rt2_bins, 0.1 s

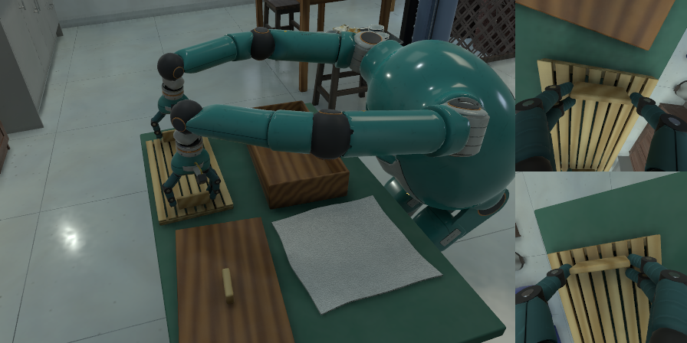R 705 -221 44, 9 -18 -98, -99 6 -10, 78, tips 0 -51 145, 12 45 146, -12 44 146. L 684 90 45, 8 -9 -99, 98 20 6, 80, tips 0 51 146, 12 -47 147, -12 -46 147. Base. Camera 673 906 714, -15 -78 -60, -97 22 -4

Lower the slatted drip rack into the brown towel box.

0 128 128 128 128 128 128 114 128 130 128 128 128 128 128 127 128 128 128 128 128 128 128 111 128 126 128 128 121 128 128 127 128 128 128 128
